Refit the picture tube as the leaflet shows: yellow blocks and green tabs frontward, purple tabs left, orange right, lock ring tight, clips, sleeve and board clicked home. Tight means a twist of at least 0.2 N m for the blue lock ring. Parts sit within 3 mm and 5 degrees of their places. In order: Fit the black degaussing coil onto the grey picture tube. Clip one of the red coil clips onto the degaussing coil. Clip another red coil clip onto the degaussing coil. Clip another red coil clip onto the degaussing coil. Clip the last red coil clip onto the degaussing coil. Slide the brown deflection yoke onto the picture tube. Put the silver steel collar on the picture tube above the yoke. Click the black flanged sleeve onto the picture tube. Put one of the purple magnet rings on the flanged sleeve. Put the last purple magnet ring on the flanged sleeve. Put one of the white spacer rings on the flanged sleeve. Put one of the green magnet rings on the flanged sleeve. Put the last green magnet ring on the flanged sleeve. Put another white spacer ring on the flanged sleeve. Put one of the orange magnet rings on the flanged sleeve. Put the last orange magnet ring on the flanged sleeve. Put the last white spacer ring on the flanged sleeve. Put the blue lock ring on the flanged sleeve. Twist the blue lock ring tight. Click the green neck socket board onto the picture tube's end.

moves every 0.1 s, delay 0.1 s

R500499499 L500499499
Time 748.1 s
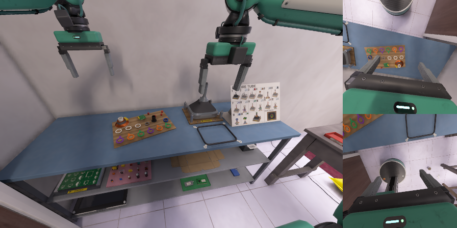C535 R539537331500600499598500521110e621500291 L431532351500600499402499479110e392492268 E488534

R500498499 L500498499
R500495499e499496502 L500495498e501497502
R500491498e499491502 L499491498e500492502
R499486498e499486502 L499486498e500488502
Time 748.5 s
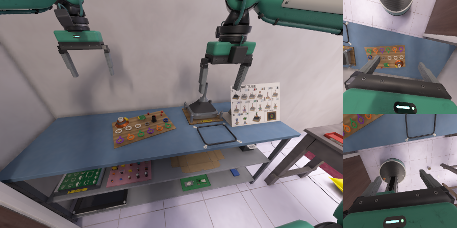C535 R539537331500600499598500521110e621500291 L431531351500600499402499479110e392492268 E488534

R499483498e499483502 L500483498e501484502
R500479499e499480502 L500479499e501481502
R500475499e498477501 L500475499e502479503
R500472499e497477501 L500472499e503479503
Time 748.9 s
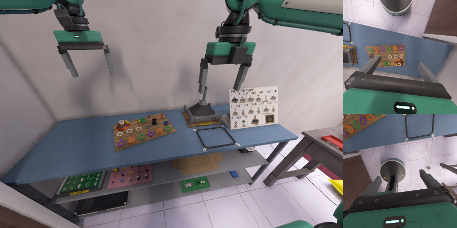C535 R539537331500600499598500521110e621501291 L431531351500600499402499479110e392493268 E488534

R499473498e498478501 L500473498e503479502
R499476498e498479502 L499476498e501480502
R500479499e499480502 L499479499e500481502
R500479499e499479502 L499479499e501480503
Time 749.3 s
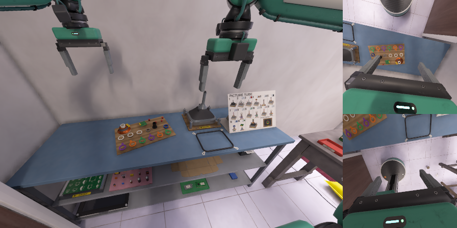C535 R539535331500600499598500521110e621499291 L431530351500600499402499479110e393492268 E488534

R500477499e499478502 L500478499e501479502
R500479498e499479502 L500479498e501480502
R500478498e499479502 L500477498e501480502
R500479499e499479502 L499478498e501480502
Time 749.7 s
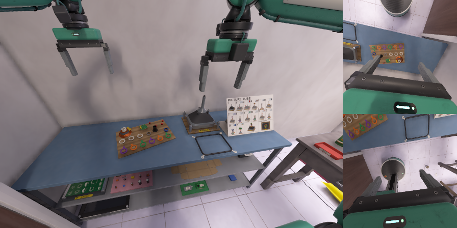C535 R539536331500600499598500521110e621500291 L431530351500600499402499479110e393493268 E488534

R499477499e498478502 L499477499e501480503
R499478499e498478502 L500479499e501480503
R499479498e499479502 L500479499e501480503
R500478498e499479501 L500478498e501480502
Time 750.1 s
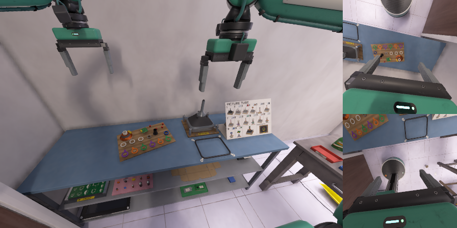C535 R539536331500600499598500521110e621500291 L431530351500600499402499479110e393493268 E488534

R500478498e499479501 L500478498e501480502
R500478499e499479502 L500479498e501480502
R500478499e499479502 L499478498e501480503
R500477499e498478502 L499477499e501480503
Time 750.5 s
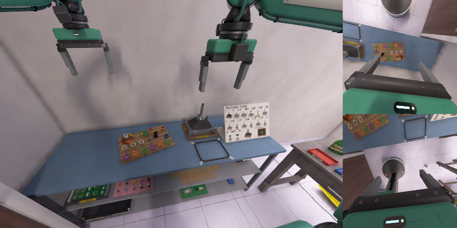C535 R539536331500600499598500521110e621500291 L431530351500600499402499479110e393493268 E488534

R499477498e498478502 L499477499e501479503
R499477498e498478502 L500477498e501479503
R500478498e499479502 L500478498e501480502
R500478498e499478501 L500478498e501479502
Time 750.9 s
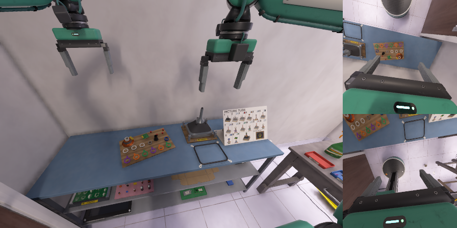C535 R539536331500600499598500521110e621500291 L431530351500600499402499479110e392493268 E488534

R500478498e499478502 L500478498e501479503
R500478499e498478502 L500477498e501479503
R499476499e498478502 L499476499e502479503
R499476499e498478502 L499477499e502479503
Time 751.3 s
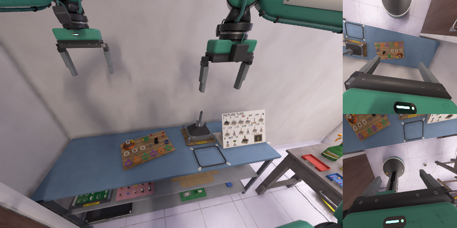C535 R539536331500600499598500521110e621500291 L431530351500600499402499479110e392493268 E488534

R500478498e499479502 L500479498e501480503
R500481498e499480502 L500481498e500481502
R500485498e500481502 L500485498e499482503
R499489499e499486502 L499489498e500487503
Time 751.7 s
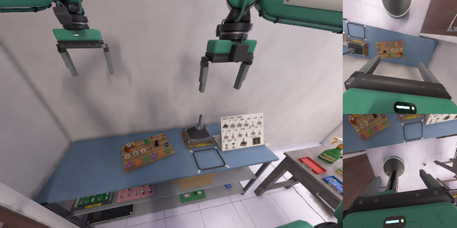C535 R539536331500600499598500521110e621500291 L431531351500600499402499479110e392493268 E488534

R499494499e499493502 L499494498e501494503
hold
hold
hold
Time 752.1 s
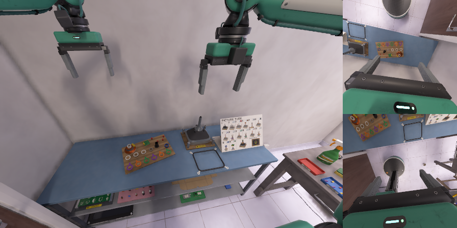C535 R539538331500600499598500521110e621499291 L431532351500600499402499479110e392492267 E488534

hold
B501499499
B506494497
B513486494
B521478491
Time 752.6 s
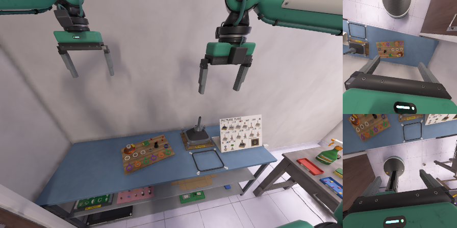C534 R539537331500600500598500521110e622500292 L431531351500600500402500479110e392492268 E488534

B528471488
B534464485
B539459483
B543454481
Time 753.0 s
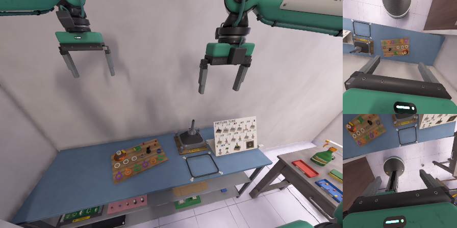C535 R539538332500600499598500520110e619500290 L431532352500600499402499479110e391492265 E488534

B545451480
B547449479
B548449478
B546451479
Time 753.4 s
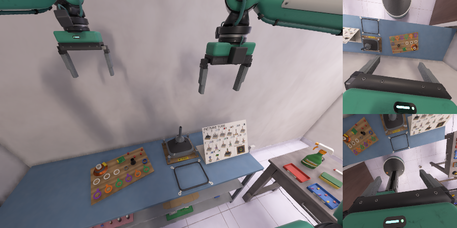C535 R539537331500600499598500521110e619500289 L431532351500600499402499479110e390492264 E488534

B546451479
B542455481
R499498496 B538460483
B531467486
